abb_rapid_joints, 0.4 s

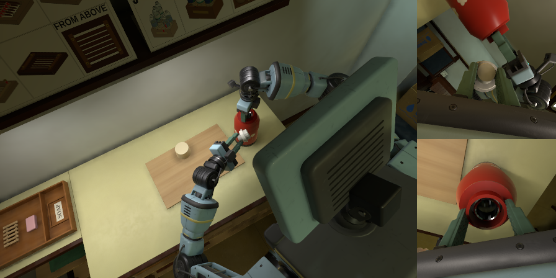R joints 111 27 -78 78 -94 100 29, 579 -159 1006, 0 0 -100, 37 -93 0, 59. L joints 65 27 -44 111 -100 42 105, 500 -33 1036, 26 -95 -18, 66 3 75, 29. Torso joints 433. Base. Camera 177 263 1853, 43 -23 -87, -62 -78 -10
T_ROB_R: MoveAbsJ [111.3,26.7,-77.8,78.4,-94.3,100.5,29.2], vmax, fine, tool0;
T_ROB_R: g_MoveTo 58.7;
T_ROB_L: MoveAbsJ [64.8,27.4,-44.3,111.0,-99.7,41.6,104.8], vmax, fine, tool0;
T_ROB_L: g_MoveTo 29.5;
Set_torso [432.8];
Set_base [0.0,0.0,0.0];

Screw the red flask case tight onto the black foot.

T_ROB_R: MoveAbsJ [111.1,26.8,-78.1,78.2,-94.0,100.2,78.0], vmax, fine, tool0;
T_ROB_R: g_MoveTo 48.5;
T_ROB_L: MoveAbsJ [64.9,27.3,-44.3,111.0,-99.7,41.6,104.9], vmax, fine, tool0;
T_ROB_L: g_MoveTo 0.4;
